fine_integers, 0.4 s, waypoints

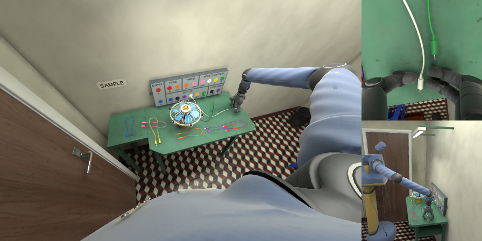R 777 -683 3, -1 -5 -100, 98 -20 0, 21, tips 0 -22 159, 15 21 160, -15 21 160. Base. Head -12 53. Camera 130 -26 851, 59 -13 -80, -22 -98 0
77720,-68278,335,24084,19708,-578,2098,0,-2212,15859,1517,2132,16003,-1517,2141,16004,0,0,0,-2177,9177

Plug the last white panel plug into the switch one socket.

77709,-68272,255,24074,19705,-567,1094,0,-1762,15859,1517,1581,15984,-1517,1691,16004,0,-1,4,-2173,9175
